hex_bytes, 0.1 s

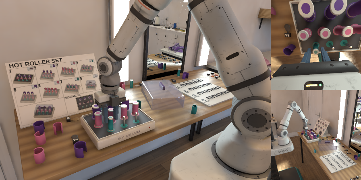R -87 430 662, -1 100 0, 84 0 55, 33. Base. Camera 533, 1 41 91, 100 -3 0

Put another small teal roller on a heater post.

84583C72A80581E7D5A3E800800800
